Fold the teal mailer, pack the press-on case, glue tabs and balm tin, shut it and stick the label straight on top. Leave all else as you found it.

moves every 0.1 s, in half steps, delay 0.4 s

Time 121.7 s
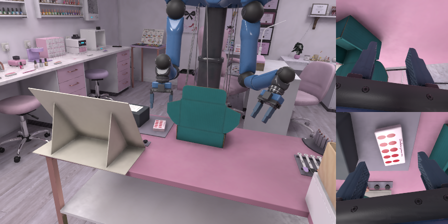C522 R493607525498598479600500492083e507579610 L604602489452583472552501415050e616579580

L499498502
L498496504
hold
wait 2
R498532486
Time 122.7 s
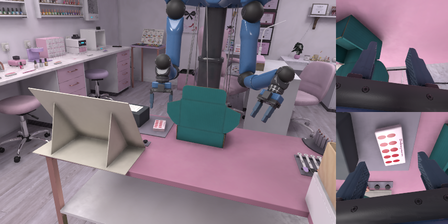C522 R493608524498598479600500492083e507579610 L603602490452583472552501415050e616579580

R500552500
R500530500
R500510500
hold
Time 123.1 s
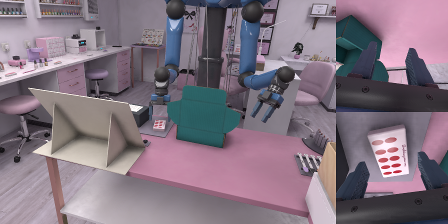C522 R492623519498598480600500492083e507579609 L603602490452583472552501415050e616579580

R499500502500500500467
hold
hold
hold
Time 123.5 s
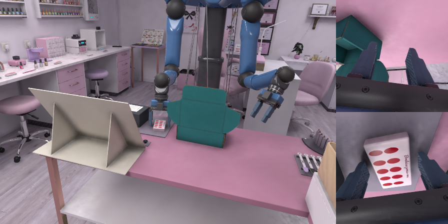C522 R492629519498598479600500492083e507579610 L604602490452583472552501415050e616579580

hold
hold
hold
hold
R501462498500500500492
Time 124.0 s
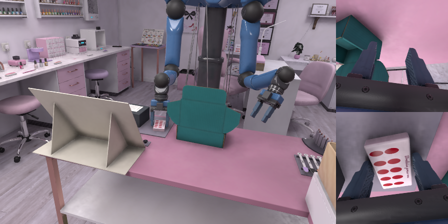C522 R492629520498598479600500492059e507579610 L604602490452583472552501415050e616579580

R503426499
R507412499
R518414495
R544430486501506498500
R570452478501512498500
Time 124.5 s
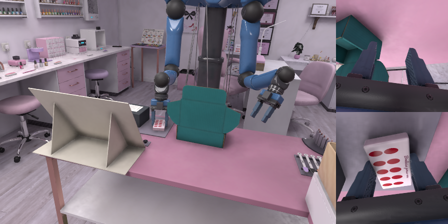C522 R492626519498598479600500492057e507579610 L604602490452583472552501415050e616579580

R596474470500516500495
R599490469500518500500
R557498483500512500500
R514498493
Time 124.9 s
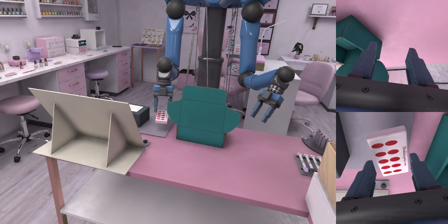C522 R497608518498598479600500490054e507578605 L603602490452583472552501415050e616579580

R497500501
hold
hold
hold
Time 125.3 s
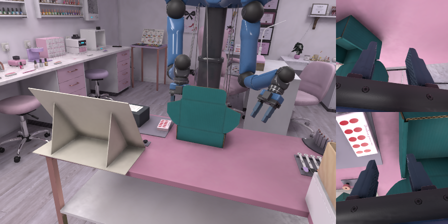C522 R515605512495598480598501479049e512576599 L604602490452583472552501415050e616579580

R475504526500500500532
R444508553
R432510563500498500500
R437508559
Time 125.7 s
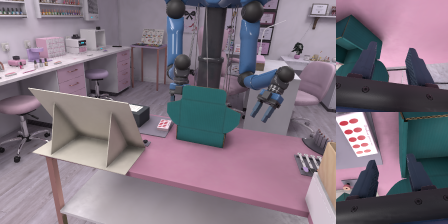C522 R514605513496598479598500479049e511576599 L603602490452583472552501415050e616579580

R463506536
R490502511
R501500498
hold
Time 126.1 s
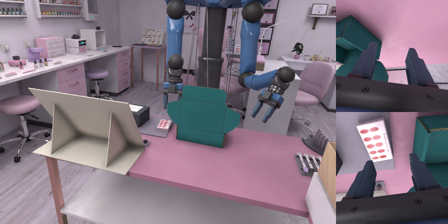C522 R505606521496598479598500480065e509579608 L604602490452583472552501415050e616579580

hold
hold
hold
hold
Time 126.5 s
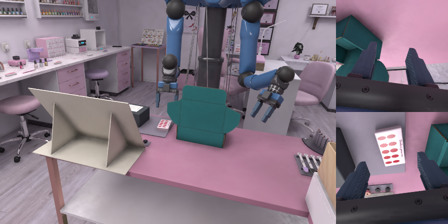C522 R500607526496598479598500480081e508579612 L604602490452583472552501415050e616579580

R496532485500502500500
R491566472
R492572474500502500500
R494564484500502500500
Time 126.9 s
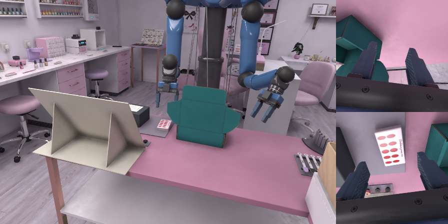C522 R500607526496598480598500480081e509579612 L603602490452583472552501415050e616579580

R496560494
R498552499
R500530500
R500510500
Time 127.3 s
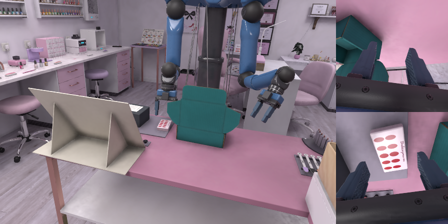C522 R499618522495598480598500479081e508579611 L604602490452583472552501415050e616579580

hold
R500500500500500500468
hold
hold
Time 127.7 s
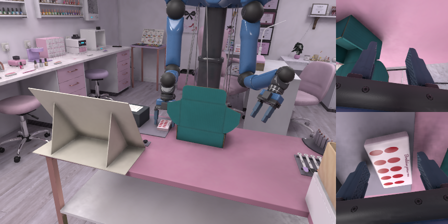C522 R498629521495598480598500478081e508579612 L604602490452583472552501415050e616579580

hold
hold
hold
hold
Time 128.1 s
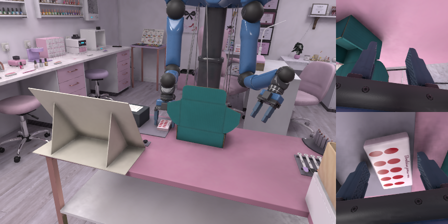C522 R498629521495598480598500478078e508579612 L604602490452583472552501415050e616579580

hold
R500460500
R503420499
R509404495
R523410489500502500500
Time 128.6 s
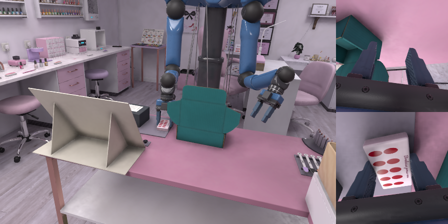C522 R498629521495598480598500478057e508579612 L604602490452583472552501415050e616579580

R552432474500504500500
R581456459501508498500
R603478451501510498500
R612496451500510500500
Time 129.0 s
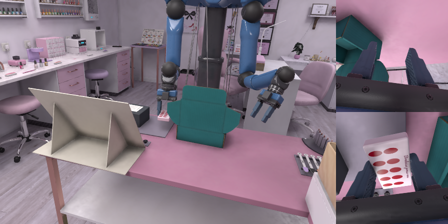C522 R500613520495598479598500478057e508579609 L604602490452583472552501415050e616579580

R600510448498508499500
R579522447498506499500
R547542458
R522562473
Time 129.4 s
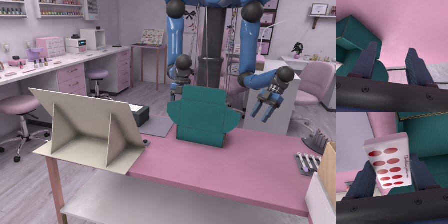C522 R515605512494598480596500473057e512576598 L603602490452583472552501415050e616579580

R506574487499500497500
R499576497
R497568501
R497554501500500500510
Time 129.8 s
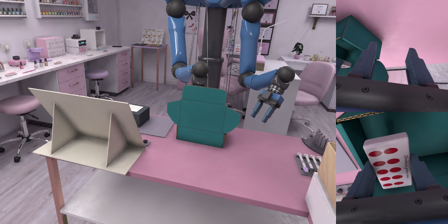C522 R533612501493598481595501468057e518572588 L604602490452583472552501415050e616579580

R499530502500500500508
R499508502
hold
hold
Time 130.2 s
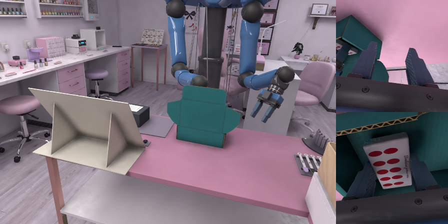C522 R534627500494598481595500468057e518572589 L603602490452583472552501415050e616579580

hold
R498460499
R497422501499502502491
R490408506
R476414517500502500500
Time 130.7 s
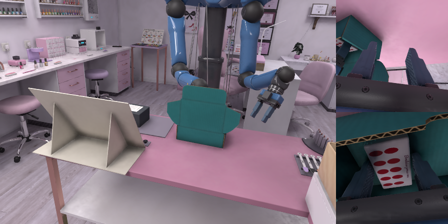C522 R534630500494598480595500468065e518572589 L604602490452583472552501415050e616579580

R450432536500506500500
R424456553502510501500
R402476557502516501500
R388488553500522500500
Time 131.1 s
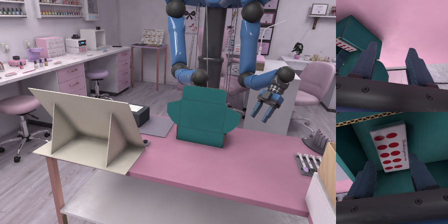C522 R533616500493598480595500467056e518572589 L604602490452583472552501415050e616579580

R380496543500526500500
R374498531502530501500
R372500523502530501500
R371500521501530503500
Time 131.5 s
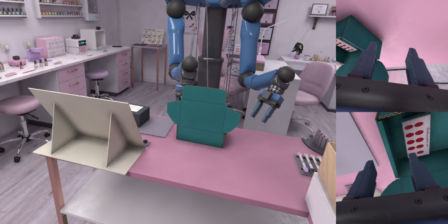C522 R518605510492598480592500461056e513575596 L604602490452583472552501415050e616579580

R373500526501532503500
R373500535500532500500
R375500540500530500500
R376500543501528503500
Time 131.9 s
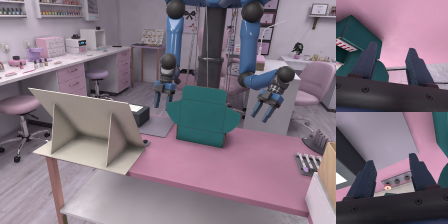C522 R491605518488598483582499442056e507577602 L604602490452583472552501415050e616579580

R381502541501524503500
R385506541500518500500
R391510539500512500500
R401510535501506503500
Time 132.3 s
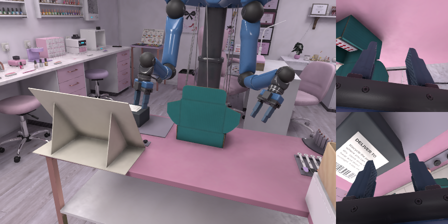C522 R463605525485598486566499425056e500577602 L604602490452583472552501415050e616579580

R441506521
R479500508
R497498501
R500498500500502500500
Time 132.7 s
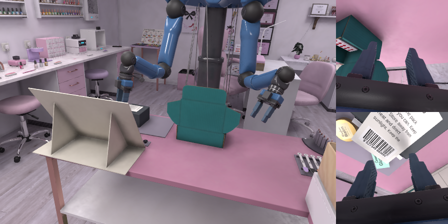C522 R438606533483598488555499417056e493575601 L604602490452583472552501415050e616579580

hold
R500500500
R496506498
R482532487500502500500
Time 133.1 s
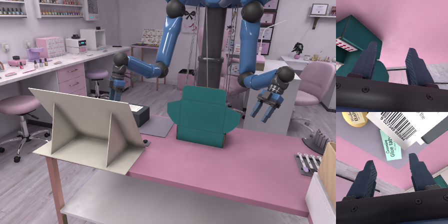C522 R431607536482598489555500416056e490575601 L603602490452583472552501415050e616579580

R468558478500506500500
R469568481
R476566486499504502500
R488564492
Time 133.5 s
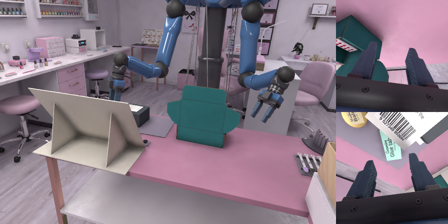C522 R430608536482598489554500416056e490575601 L603602490452583472552501415050e616579580

R498556499
R501532503
hold
R500500500
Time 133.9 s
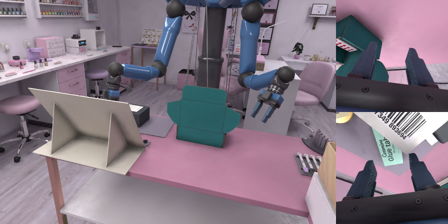C522 R425619532482598490551500414056e487573598 L604602490452583472552501415050e616579580

R500500500500500500476
R500500500
hold
hold
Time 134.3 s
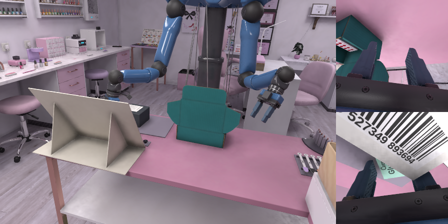C522 R424629532481598489551500414056e487573599 L604602490452583472552501415050e616579580

hold
hold
R500500500500500500493
R500500500500500500504
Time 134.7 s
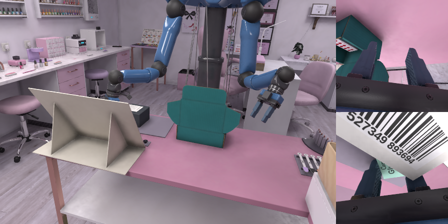C522 R424629532481598489551500414039e487573599 L604602490452583472552501415050e616579580

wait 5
R487478498
R474456499501500498500
R470442497
R477436498
R487426498500498500500
R503422499
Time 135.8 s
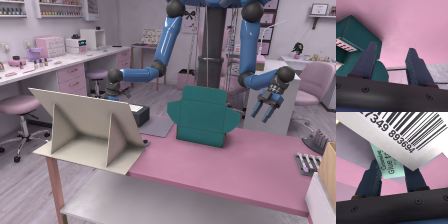C522 R422626532481598489551500414038e486573598 L604602490452583472552501415050e616579580

R534434494500492500500
R568452488500486500500
R599474483501480498500
R619490479501472498500
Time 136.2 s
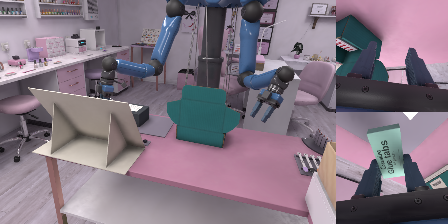C522 R418611531482598489551500414038e482571595 L603602490452583472552501415050e616579580

R622500476500462500500
R619506477500452500500
R615512477501440498500
R612514478501434498500
